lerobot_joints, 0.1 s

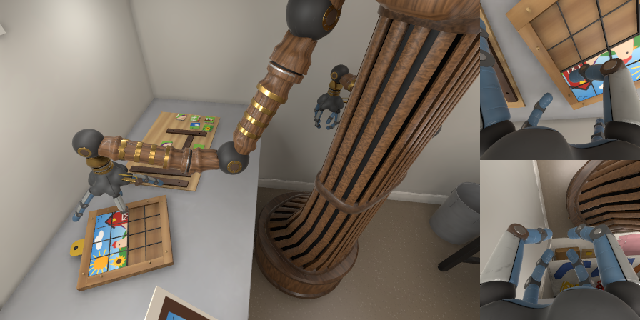R joints -1 -36 1 138 1 -102 -89, 265 -241 23, 0 0 -100, 1 100 0, 50, tips 0 -35 178, 35 0 179, 0 35 179, -35 0 179. L joints 88 24 -25 87 11 -108 -62, 294 815 61, 0 0 -100, -100 1 0, 53, tips 0 36 166, 145 0 158, 0 -36 166, -146 0 158. Torso joints 449. Base. Camera -363 754 785, 59 -41 -70, -56 -83 2
{"right_j1.pos": -1.2, "right_j2.pos": -35.6, "right_j3.pos": 1.1, "right_j4.pos": 137.7, "right_j5.pos": 0.8, "right_j6.pos": -102.3, "right_j7.pos": -89.1, "right_grip.pos": 25, "right_thumb_x.pos": 0.0, "right_thumb_y.pos": -34.6, "right_thumb_z.pos": 178.5, "right_index_x.pos": 34.6, "right_index_y.pos": 0.0, "right_index_z.pos": 178.8, "right_middle_x.pos": 0.0, "right_middle_y.pos": 34.6, "right_middle_z.pos": 178.8, "right_ring_x.pos": -34.6, "right_ring_y.pos": 0.0, "right_ring_z.pos": 178.8, "left_j1.pos": 88.1, "left_j2.pos": 23.8, "left_j3.pos": -25.4, "left_j4.pos": 87.1, "left_j5.pos": 10.6, "left_j6.pos": -108.4, "left_j7.pos": -62.0, "left_grip.pos": 27, "left_thumb_x.pos": 0.0, "left_thumb_y.pos": 36.1, "left_thumb_z.pos": 165.7, "left_index_x.pos": 144.9, "left_index_y.pos": -0.1, "left_index_z.pos": 158.2, "left_middle_x.pos": -0.1, "left_middle_y.pos": -36.2, "left_middle_z.pos": 165.9, "left_ring_x.pos": -145.7, "left_ring_y.pos": -0.2, "left_ring_z.pos": 157.7, "t1.pos": 449.2, "forward.pos": 0.0, "left.pos": 0.0, "turn_left.pos": 0.0}

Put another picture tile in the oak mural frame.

{"right_j1.pos": -1.2, "right_j2.pos": -35.6, "right_j3.pos": 1.1, "right_j4.pos": 137.7, "right_j5.pos": 0.8, "right_j6.pos": -102.3, "right_j7.pos": -89.1, "right_grip.pos": 25, "right_thumb_x.pos": 0.0, "right_thumb_y.pos": -34.7, "right_thumb_z.pos": 178.2, "right_index_x.pos": 34.3, "right_index_y.pos": 0.0, "right_index_z.pos": 178.9, "right_middle_x.pos": 0.0, "right_middle_y.pos": 34.3, "right_middle_z.pos": 178.9, "right_ring_x.pos": -34.3, "right_ring_y.pos": 0.0, "right_ring_z.pos": 178.9, "left_j1.pos": 81.9, "left_j2.pos": 21.3, "left_j3.pos": -22.2, "left_j4.pos": 90.7, "left_j5.pos": 8.6, "left_j6.pos": -110.2, "left_j7.pos": -40.4, "left_grip.pos": 27, "left_thumb_x.pos": 0.0, "left_thumb_y.pos": 36.1, "left_thumb_z.pos": 166.6, "left_index_x.pos": 145.4, "left_index_y.pos": -0.1, "left_index_z.pos": 157.7, "left_middle_x.pos": -0.2, "left_middle_y.pos": -36.5, "left_middle_z.pos": 166.1, "left_ring_x.pos": -145.9, "left_ring_y.pos": -0.2, "left_ring_z.pos": 158.2, "t1.pos": 449.2, "forward.pos": 0.0, "left.pos": 0.0, "turn_left.pos": 0.0}
